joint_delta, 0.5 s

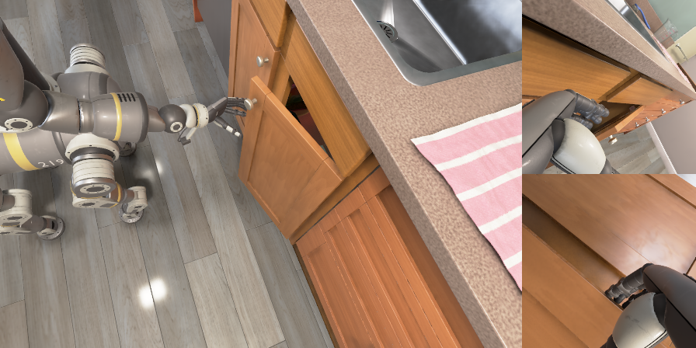R joints 14 -2 -6 80 160 -10 105, 590 -149 558, 86 -47 -21, 44 88 -17, 76, tips 13 -10 103, 18 77 107, 3 79 106, -11 77 105, -23 88 86. L joints 26 31 -5 119 89 -62 45, 536 87 853, -29 -95 -14, -92 23 32, 81, tips 13 10 103, 18 -89 104, 3 -89 105, -11 -90 102, -24 -88 86. Torso joints 139. Camera 426 -619 1299, 21 37 -91, 96 -25 12

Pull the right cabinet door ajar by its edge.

R453474523528540482434494t500500500i500500500m500492500r500500499l499501500 L499499499497500500497500 T501
